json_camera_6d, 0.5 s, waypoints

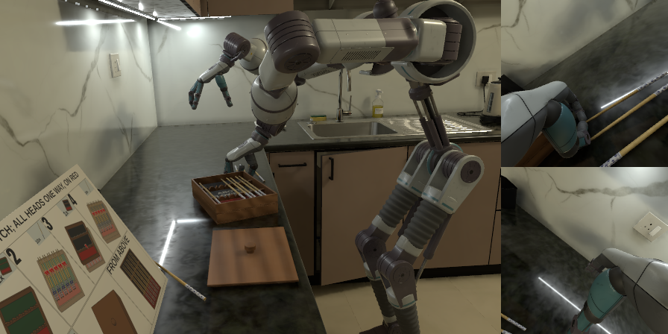R -155 -252 1686, 4 96 28, -98 9 -16, 119, tips 21 -14 152, 30 130 154, 6 130 154. L -35 57 1510, 4 96 28, 99 -7 11, 0, tips 24 -49 133, 28 -67 135, 9 -54 86. Base. Camera 1284, -4 -96 -28
{"right": {"position": [-0.155, -0.252, 1.686], "rotation": [0.178, 0.267, -0.947, -0.983, 0.086, -0.160], "gripper": 0.119, "thumb": [0.021, -0.014, 0.152], "index": [0.030, 0.130, 0.154], "middle": [0.006, 0.130, 0.154]}, "left": {"position": [-0.035, 0.057, 1.510], "rotation": [-0.122, -0.276, 0.953, 0.992, -0.074, 0.105], "gripper": 0.000, "thumb": [0.024, -0.049, 0.133], "index": [0.028, -0.067, 0.135], "middle": [0.009, -0.054, 0.086]}, "base": [0.000, 0.000, 0.000]}

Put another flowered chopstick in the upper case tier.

{"right": {"position": [-0.155, -0.252, 1.686], "rotation": [0.178, 0.267, -0.947, -0.983, 0.086, -0.160], "gripper": 0.119, "thumb": [0.021, -0.014, 0.152], "index": [0.030, 0.130, 0.154], "middle": [0.006, 0.130, 0.155]}, "left": {"position": [-0.037, 0.021, 1.499], "rotation": [-0.126, -0.417, 0.900, 0.992, -0.073, 0.104], "gripper": 0.000, "thumb": [0.025, -0.051, 0.132], "index": [0.028, -0.064, 0.134], "middle": [0.009, -0.055, 0.082]}, "base": [0.000, 0.000, 0.000]}
